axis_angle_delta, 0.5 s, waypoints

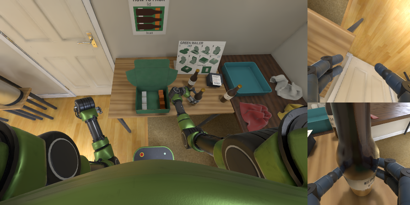R 535 -356 98, -22 -84 -50, -97 25 0, 51, tips 0 -33 144, 12 34 146, -12 35 146. L 399 418 156, 29 -3 -96, -39 91 -15, 58, tips 0 38 146, 12 -37 147, -12 -37 147. Base. Camera 96 26 912, 45 -3 -89, -4 -100 2

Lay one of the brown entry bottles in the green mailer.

right position: 0.0 0.3 4.3; rotation: 0.12 -0.82 -0.56 0.9; gripper: 3.6; thumb: 0.0 3.3 -1.2; index: 0.0 -2.9 -0.8; middle: 0.0 -2.9 -0.8
left position: -0.1 0.0 0.0; gripper: 5.9; thumb: 0.0 0.1 0.0; index: 0.0 0.1 -0.1; middle: 0.0 0.0 0.0
base: -0.1 0.0 0.0
